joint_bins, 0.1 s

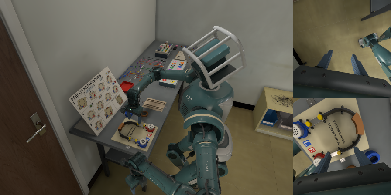R joints 78 18 -83 96 -101 94 8, 434 -19 72, 0 1 -100, 93 -36 0, 70. L joints 73 96 -83 127 84 -80 -4, 304 400 66, 1 0 -100, -59 -81 -1, 57. Torso joints 345. Base. Camera 177 812 950, 16 -76 -62, -98 -20 0

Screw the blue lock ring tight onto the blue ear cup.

129 137 128 122 130 125 89 162 128 128 128 128 128 128 128 132 128 128 128 128
